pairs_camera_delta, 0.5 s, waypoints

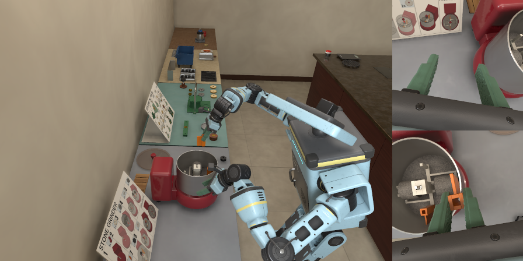R 39 36 1539, -45 77 46, -7 -54 84, 17. L 28 250 1273, -67 41 62, 40 -50 77, 54. Base. Camera 1197, 2 -83 -56

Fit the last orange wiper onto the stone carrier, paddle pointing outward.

R: position x=-58 y=+58 z=-55 rotation rx=-0.2 ry=+4.3 rz=+2.8 grip=-16 | L: position x=+0 y=+0 z=+0 rotation rx=+0.0 ry=+0.0 rz=+0.1 | base forward=+0 left=+0 turn_left=+0.0
